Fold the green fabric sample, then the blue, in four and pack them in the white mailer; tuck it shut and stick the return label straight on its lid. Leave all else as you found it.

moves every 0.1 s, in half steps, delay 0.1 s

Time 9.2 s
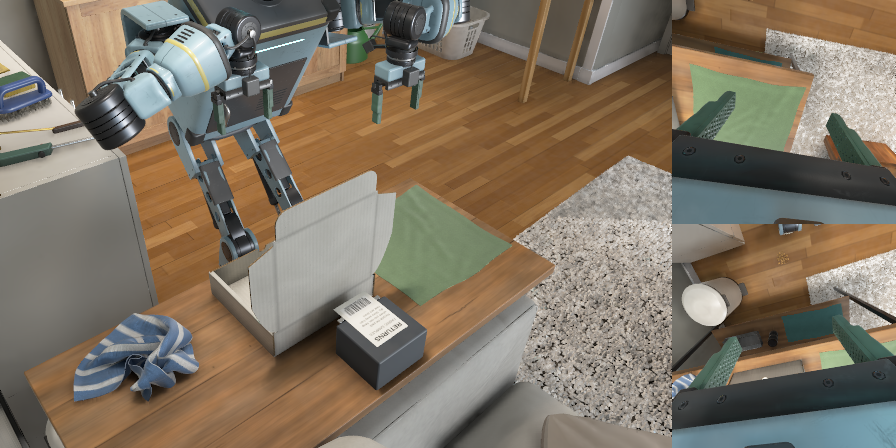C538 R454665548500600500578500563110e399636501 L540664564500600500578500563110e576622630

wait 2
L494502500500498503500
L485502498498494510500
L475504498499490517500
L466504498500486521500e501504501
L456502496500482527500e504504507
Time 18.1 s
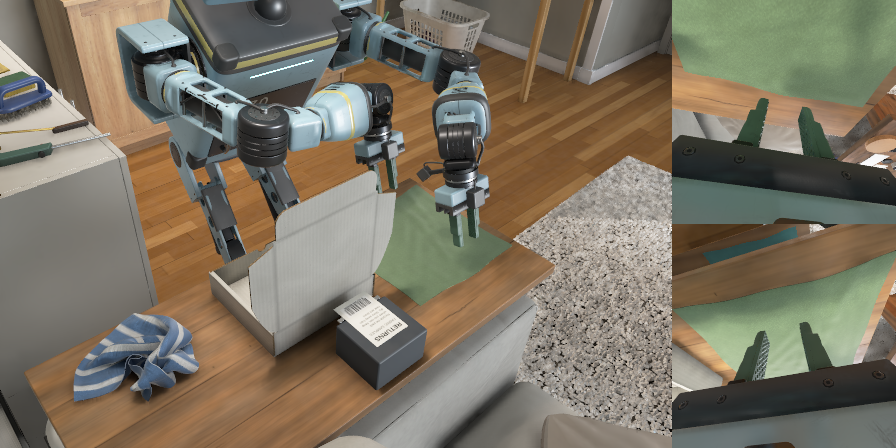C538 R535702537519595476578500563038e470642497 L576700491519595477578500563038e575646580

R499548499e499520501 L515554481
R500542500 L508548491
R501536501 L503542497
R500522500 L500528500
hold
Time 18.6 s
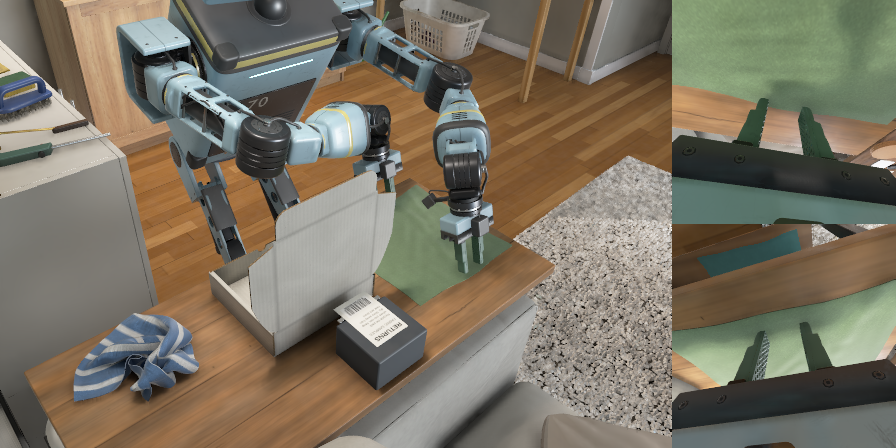C538 R535714536520595476578500563038e470649498 L579714487519595476578500563038e570653576

hold
hold
R500500500 L500502500
R500508497 L497510497
R498516494 L498516494
R499514493 L499516496
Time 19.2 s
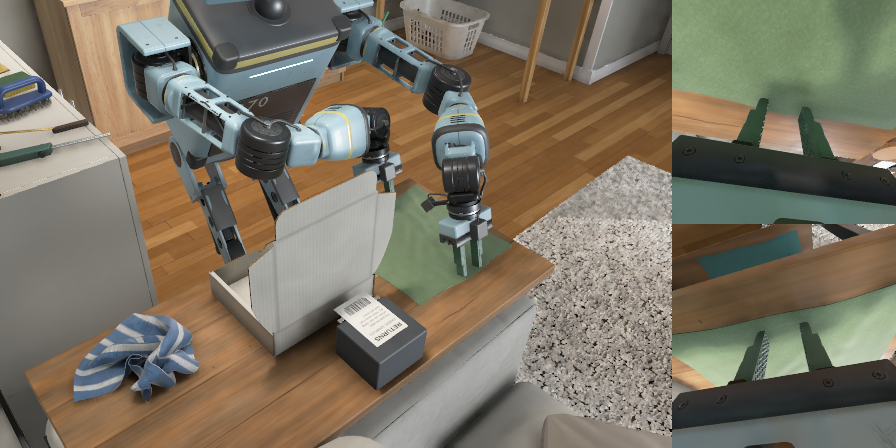C538 R535715536520595476578499563038e470650498 L579715487519595476578500563037e570655576

R499514496 L500514497
R499512496
R499510496
L499512499
hold
L499510499
R499508496
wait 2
R499508499499500501500
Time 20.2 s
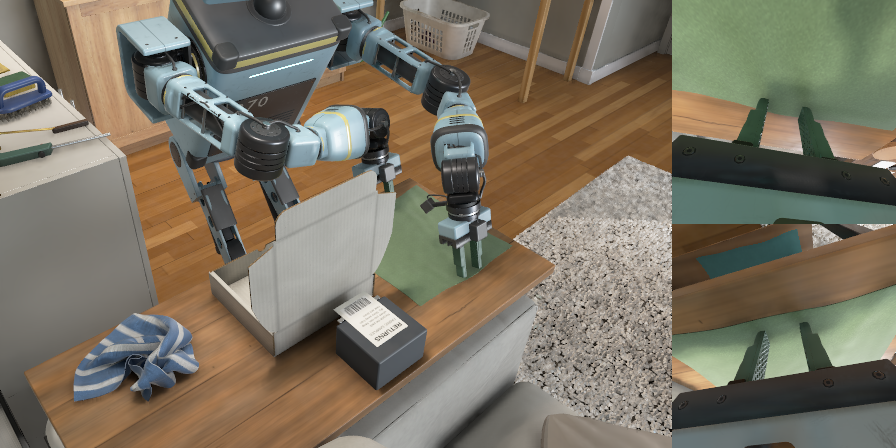C538 R535715536520595476578499563038e469650497 L579715486519595476577500563037e569655576

R499508499499500501490 L499510499500500500490
R497508497500500503490 L500510500501502501490
R497508497501500501490 L500510500501502501490
R499508499501500501490 L501510501500500500490
R499508499500500503490 L500510500500498500490
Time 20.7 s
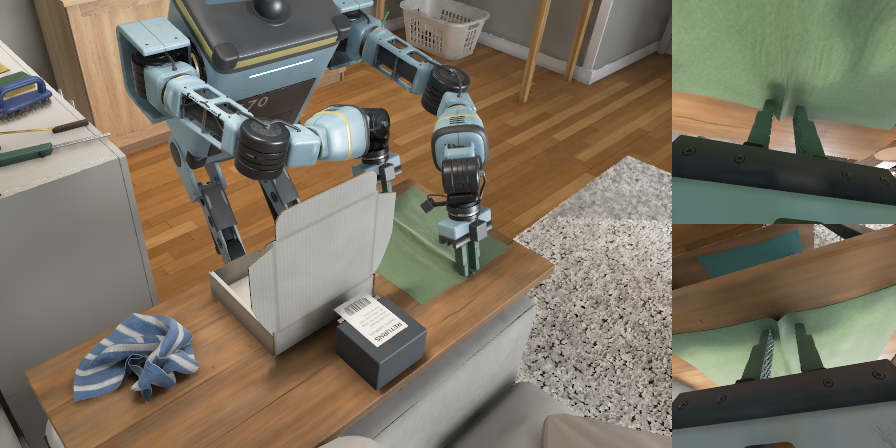C538 R535715536520595476578500563018e469650497 L578715486519595476578501563018e569655576

R500508500500500503491 L501510501501500501491
R500508500500500500495 L501510501501500501493
R499508499500500500495
hold
L503510500
